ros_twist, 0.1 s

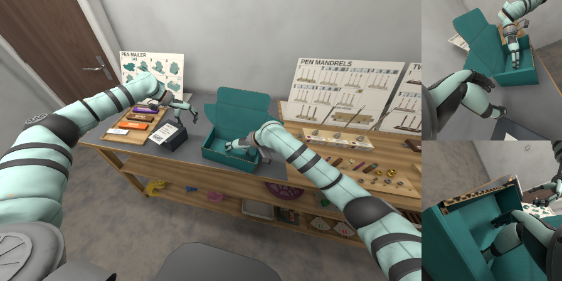R 544 16 853, 30 3 -95, -1 100 3, 80, tips 12 -7 104, 18 86 105, 3 85 105. L 573 244 958, -14 -16 -98, -51 86 -7, 46, tips 13 -10 105, 18 -68 105, 3 -68 105. Base. Camera 147 22 1353, 65 19 -74, 24 -97 -3

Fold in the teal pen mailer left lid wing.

right_twist: {linear: {x: 0.000, y: 0.000, z: 0.000}, angular: {x: 0.00, y: 0.00, z: 0.00}}
right_gripper: {position: 0.065}
right_thumb: {thumb_x: 0.000, thumb_y: 0.000, thumb_z: 0.000}
right_index: {index_x: 0.000, index_y: 0.000, index_z: 0.000}
right_middle: {middle_x: 0.000, middle_y: 0.000, middle_z: 0.000}
left_twist: {linear: {x: 0.148, y: -0.014, z: 0.009}, angular: {x: -0.39, y: 0.26, z: 0.93}}
left_gripper: {position: 0.045}
left_thumb: {thumb_x: 0.000, thumb_y: 0.000, thumb_z: 0.000}
left_index: {index_x: 0.000, index_y: 0.000, index_z: 0.000}
left_middle: {middle_x: 0.000, middle_y: 0.000, middle_z: 0.000}
cmd_vel: {linear: {x: 0.000, y: 0.000}, angular: {z: 0.00}}
